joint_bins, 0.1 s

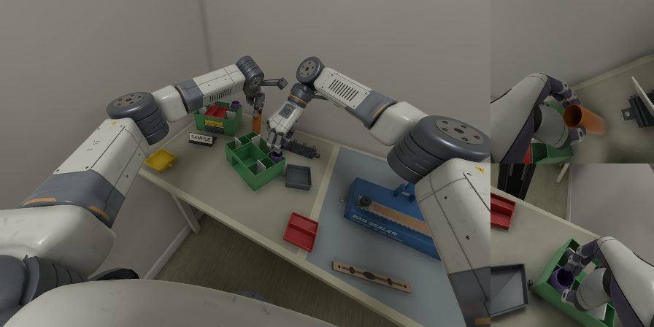R joints 89 6 -86 49 123 -99 -99, 567 4 137, 0 0 -100, -81 58 0, 26, tips 15 26 124, 24 67 125, 6 68 125, -10 40 66, -22 39 60. L joints 86 21 -82 61 59 -65 44, 758 120 127, 0 0 -100, -100 1 0, 31, tips 15 -22 124, 24 -68 125, 6 -69 125, -10 -40 62, -21 -40 56. Torso joints 627. Base. Head 14 49. Camera 126 19 536, 64 16 -75, 24 -97 0

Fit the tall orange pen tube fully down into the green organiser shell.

128 128 128 128 128 128 128 69 128 128 128 128 128 128 128 128 128 128 128 128 128 128 128 129 128 129 128 129 127 127 43 128 128 128 128 128 128 128 128 128 128 128 127 128 128 128 128 128 128 128 128 128
